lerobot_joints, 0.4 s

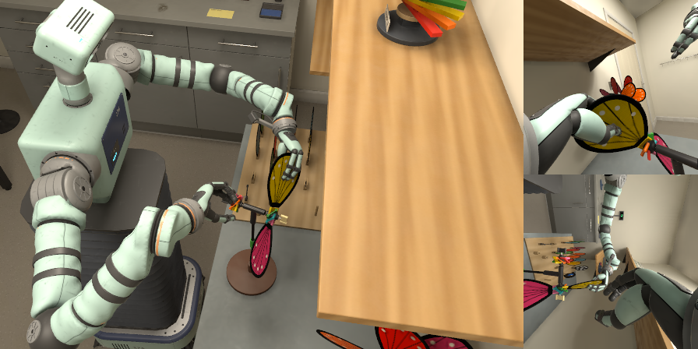R joints 25 78 18 117 139 -76 -44, 416 -284 1281, 70 22 -67, -8 97 23, 26, tips 13 20 104, 20 59 106, 5 58 105. L joints 71 29 -44 82 107 -49 23, 532 -96 1178, -17 -68 -71, -66 62 -43, 0, tips 14 -36 103, 20 -45 105, 5 -45 105. Torso joints 318. Base. Camera 480 -810 1994, -1 66 -75, 100 5 3
{"right_j1.pos": 24.8, "right_j2.pos": 78.3, "right_j3.pos": 18.3, "right_j4.pos": 116.9, "right_j5.pos": 139.2, "right_j6.pos": -76.4, "right_j7.pos": -43.7, "right_grip.pos": 32, "right_thumb_x.pos": 12.7, "right_thumb_y.pos": 20.3, "right_thumb_z.pos": 104.3, "right_index_x.pos": 19.9, "right_index_y.pos": 58.5, "right_index_z.pos": 105.5, "right_middle_x.pos": 5.4, "right_middle_y.pos": 58.3, "right_middle_z.pos": 104.8, "left_j1.pos": 70.6, "left_j2.pos": 29.3, "left_j3.pos": -43.5, "left_j4.pos": 82.0, "left_j5.pos": 106.7, "left_j6.pos": -48.7, "left_j7.pos": 23.0, "left_grip.pos": 0, "left_thumb_x.pos": 13.6, "left_thumb_y.pos": -35.9, "left_thumb_z.pos": 103.2, "left_index_x.pos": 20.0, "left_index_y.pos": -44.5, "left_index_z.pos": 105.4, "left_middle_x.pos": 5.5, "left_middle_y.pos": -44.5, "left_middle_z.pos": 104.7, "t1.pos": 317.5, "forward.pos": 0.0, "left.pos": 0.0, "turn_left.pos": 0.0}

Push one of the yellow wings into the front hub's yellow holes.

{"right_j1.pos": 24.7, "right_j2.pos": 78.3, "right_j3.pos": 18.3, "right_j4.pos": 116.9, "right_j5.pos": 139.2, "right_j6.pos": -76.5, "right_j7.pos": -43.7, "right_grip.pos": 32, "right_thumb_x.pos": 12.8, "right_thumb_y.pos": 20.1, "right_thumb_z.pos": 104.3, "right_index_x.pos": 19.9, "right_index_y.pos": 58.2, "right_index_z.pos": 105.1, "right_middle_x.pos": 5.3, "right_middle_y.pos": 58.5, "right_middle_z.pos": 104.9, "left_j1.pos": 57.9, "left_j2.pos": 24.5, "left_j3.pos": -34.1, "left_j4.pos": 80.0, "left_j5.pos": 116.7, "left_j6.pos": -45.1, "left_j7.pos": 7.5, "left_grip.pos": 0, "left_thumb_x.pos": 22.9, "left_thumb_y.pos": -80.9, "left_thumb_z.pos": 60.2, "left_index_x.pos": 12.1, "left_index_y.pos": -16.3, "left_index_z.pos": 86.3, "left_middle_x.pos": 2.2, "left_middle_y.pos": -18.5, "left_middle_z.pos": 84.6, "t1.pos": 317.5, "forward.pos": 0.0, "left.pos": 0.0, "turn_left.pos": 0.0}
